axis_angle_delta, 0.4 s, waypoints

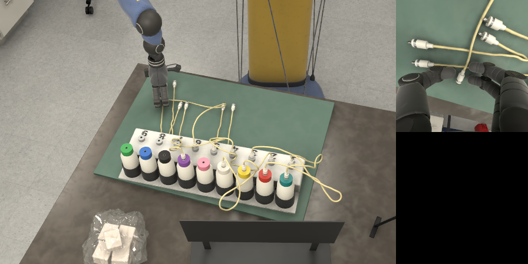R 704 -451 19, 7 -1 -100, 98 17 7, 24, tips 0 -24 159, 15 22 160, -15 23 161. Base. Camera 2120 -38 1548, -63 -13 -77, -10 99 -8

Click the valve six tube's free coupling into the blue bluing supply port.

position: 0.0 0.0 -0.5; rotation: 0.34 -0.94 0.01 0.1; gripper: 1.0; thumb: 0.0 0.5 0.0; index: 0.0 -1.0 -0.1; middle: 0.0 -1.0 -0.1
base: 0.0 0.0 0.0
